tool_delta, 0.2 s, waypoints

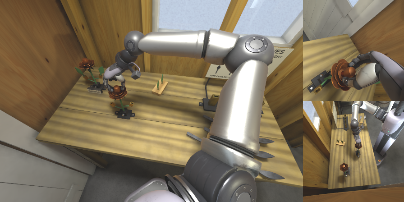R -142 380 355, 2 100 -1, -100 2 -5, 29, tips 13 18 104, 19 60 105, 5 60 106, -8 34 55. Base. Head -31 53. Camera 1443, 0 80 61, 100 0 0

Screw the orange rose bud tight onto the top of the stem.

R499500499499499423501t500500500i500500500m500500500r500500500 B501500500 E502499
